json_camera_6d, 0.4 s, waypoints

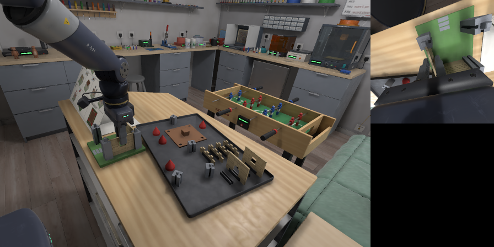R -204 48 615, -5 86 50, -62 -42 66, 17. Base. Camera 429, 6 -87 -50
{"arm": {"position": [-0.204, 0.048, 0.615], "rotation": [-0.780, 0.276, -0.561, -0.623, -0.419, 0.660], "gripper": 0.017}, "base": [0.000, 0.000, 0.000]}

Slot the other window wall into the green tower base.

{"arm": {"position": [-0.182, 0.021, 0.598], "rotation": [-0.780, 0.268, -0.566, -0.623, -0.422, 0.659], "gripper": 0.017}, "base": [0.001, 0.000, 0.000]}
